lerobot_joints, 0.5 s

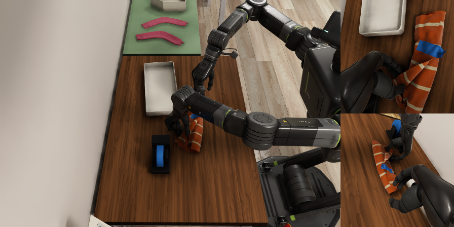R joints 114 59 -102 112 95 -50 16, 493 -167 93, -9 11 -99, 77 64 0, 30, tips 15 24 124, 24 69 125, 6 69 126, -10 40 66, -22 39 59. L joints 108 5 -109 54 108 -68 -3, 600 5 24, -28 32 -91, -58 69 42, 26, tips 15 -26 124, 24 -67 125, 6 -67 126, -10 -40 66, -21 -39 59. Torso joints 181. Base. Camera 683 863 1078, -2 -68 -74, -100 5 -1
{"right_j1.pos": 114.0, "right_j2.pos": 58.8, "right_j3.pos": -101.5, "right_j4.pos": 112.4, "right_j5.pos": 95.4, "right_j6.pos": -50.3, "right_j7.pos": 16.3, "right_grip.pos": 31, "right_thumb_x.pos": 15.1, "right_thumb_y.pos": 24.3, "right_thumb_z.pos": 124.4, "right_index_x.pos": 23.7, "right_index_y.pos": 69.2, "right_index_z.pos": 125.0, "right_middle_x.pos": 6.3, "right_middle_y.pos": 69.3, "right_middle_z.pos": 125.7, "right_ring_x.pos": -9.9, "right_ring_y.pos": 40.4, "right_ring_z.pos": 66.3, "right_little_x.pos": -21.7, "right_little_y.pos": 39.4, "right_little_z.pos": 59.3, "left_j1.pos": 107.6, "left_j2.pos": 4.7, "left_j3.pos": -108.5, "left_j4.pos": 54.4, "left_j5.pos": 107.8, "left_j6.pos": -68.4, "left_j7.pos": -3.0, "left_grip.pos": 27, "left_thumb_x.pos": 15.0, "left_thumb_y.pos": -26.2, "left_thumb_z.pos": 124.2, "left_index_x.pos": 23.6, "left_index_y.pos": -67.0, "left_index_z.pos": 125.1, "left_middle_x.pos": 6.4, "left_middle_y.pos": -67.1, "left_middle_z.pos": 125.7, "left_ring_x.pos": -9.6, "left_ring_y.pos": -40.3, "left_ring_z.pos": 66.4, "left_little_x.pos": -21.5, "left_little_y.pos": -39.1, "left_little_z.pos": 59.4, "t1.pos": 180.7, "forward.pos": 0.0, "left.pos": 0.0, "turn_left.pos": 0.0}

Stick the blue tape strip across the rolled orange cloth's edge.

{"right_j1.pos": 114.0, "right_j2.pos": 58.8, "right_j3.pos": -101.5, "right_j4.pos": 112.4, "right_j5.pos": 95.4, "right_j6.pos": -50.3, "right_j7.pos": 16.3, "right_grip.pos": 31, "right_thumb_x.pos": 15.1, "right_thumb_y.pos": 24.6, "right_thumb_z.pos": 124.1, "right_index_x.pos": 23.7, "right_index_y.pos": 69.3, "right_index_z.pos": 125.0, "right_middle_x.pos": 6.2, "right_middle_y.pos": 70.1, "right_middle_z.pos": 125.0, "right_ring_x.pos": -9.9, "right_ring_y.pos": 40.2, "right_ring_z.pos": 66.7, "right_little_x.pos": -21.5, "right_little_y.pos": 39.5, "right_little_z.pos": 59.2, "left_j1.pos": 107.6, "left_j2.pos": 4.7, "left_j3.pos": -108.5, "left_j4.pos": 54.4, "left_j5.pos": 107.8, "left_j6.pos": -68.4, "left_j7.pos": -3.0, "left_grip.pos": 10, "left_thumb_x.pos": 15.1, "left_thumb_y.pos": -33.2, "left_thumb_z.pos": 124.2, "left_index_x.pos": 23.6, "left_index_y.pos": -59.4, "left_index_z.pos": 125.2, "left_middle_x.pos": 6.4, "left_middle_y.pos": -56.9, "left_middle_z.pos": 125.2, "left_ring_x.pos": -9.6, "left_ring_y.pos": -40.3, "left_ring_z.pos": 66.6, "left_little_x.pos": -21.3, "left_little_y.pos": -39.2, "left_little_z.pos": 59.3, "t1.pos": 180.7, "forward.pos": 0.2, "left.pos": 0.0, "turn_left.pos": 0.0}
